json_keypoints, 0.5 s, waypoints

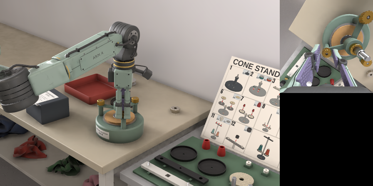R 490 -374 915, 0 0 -100, 76 65 0, 31. Base. Camera -433 -1293 1571, 67 62 -42, 69 -73 2
{"arm": {"points": [489.6, -374.2, 1034.9, 470.3, -390.5, 914.9, 509.0, -357.2, 915.0]}, "base": [0.0, 0.0, 0.000]}

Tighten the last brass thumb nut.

{"arm": {"points": [489.6, -373.6, 1035.0, 472.9, -369.2, 915.0, 506.7, -378.2, 915.1]}, "base": [0.1, 0.2, 0.000]}
